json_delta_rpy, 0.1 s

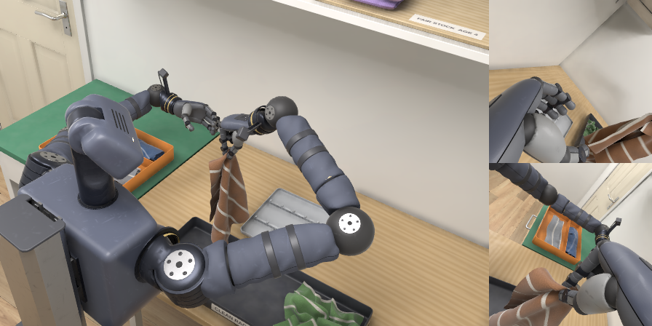R 416 -40 354, -3 17 -98, 5 98 17, 0, tips 15 38 125, 17 52 126, 6 45 63, -10 43 56, -22 42 51. L 568 181 251, -57 -81 -9, -82 58 0, 52, tips 15 -13 124, 21 -80 125, 4 -80 125, -12 -81 122, -28 -83 109. Camera -426 -714 1183, 63 46 -62, 62 -78 5

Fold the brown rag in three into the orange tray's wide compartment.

{"right": {"position": {"x": 4.5, "y": 3.7, "z": 8.0}, "rotation": {"roll": 0.6, "pitch": 0.7, "yaw": 0.2}}}
